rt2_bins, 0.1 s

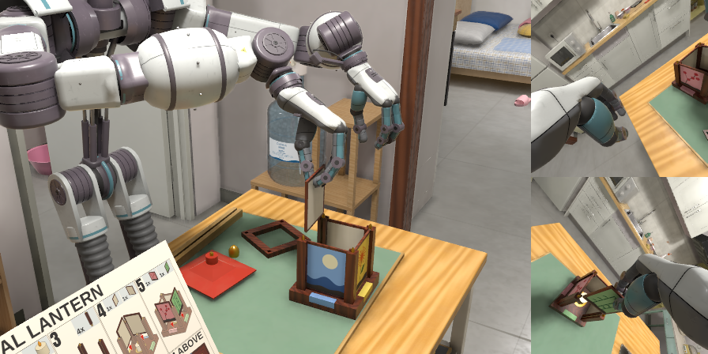R 785 -130 256, 12 -33 -94, 98 19 6, 0, tips 21 47 153, 34 66 154, 9 67 155. L 741 181 231, -1 0 -100, -100 0 1, 26, tips 21 -35 153, 33 -81 155, 9 -81 154. Base. Camera 1347 -1025 734, -55 72 -41, 80 60 -1

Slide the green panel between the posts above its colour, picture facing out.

0 128 128 126 128 128 128 255 128 128 128 128 128 128 128 128 128 128 128 128 128 128 128 199 128 128 128 128 128 128 128 128 128 128 128 128
